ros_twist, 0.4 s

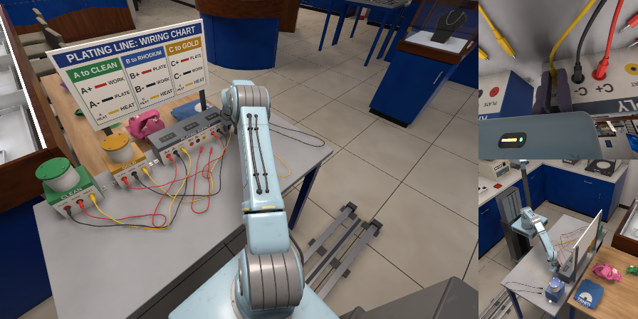R 667 -359 61, 26 1 -97, 0 100 1, 10. Base. Camera -1 133 713, 52 -45 -72, -65 -76 0

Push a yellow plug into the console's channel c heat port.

twist: {linear: {x: 0.010, y: 0.000, z: 0.000}, angular: {x: 0.00, y: 0.00, z: 0.00}}
gripper: {position: 0.000}
cmd_vel: {linear: {x: 0.000, y: 0.000}, angular: {z: 0.000}}
